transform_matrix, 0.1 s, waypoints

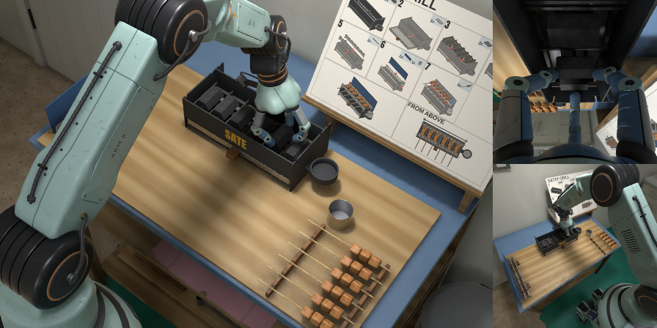R 553 -62 109, 0 -27 -96, 84 -52 15, 50, tips 0 -37 147, 33 20 147, -20 12 144. Base. Camera -260 -525 1242, 49 34 -80, 58 -82 0
matrix: 0.539 0.843 0.003 0.553 0.812 -0.518 -0.270 -0.062 -0.226 0.148 -0.963 0.109; gripper: 0.050; thumb: 0.000 -0.037 0.147; index: 0.033 0.020 0.147; middle: -0.020 0.012 0.144
base: 0.000 0.000 0.000

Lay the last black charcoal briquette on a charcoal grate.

matrix: 0.538 0.843 0.004 0.553 0.812 -0.517 -0.271 -0.062 -0.226 0.149 -0.963 0.101; gripper: 0.035; thumb: 0.000 -0.027 0.145; index: 0.024 0.006 0.144
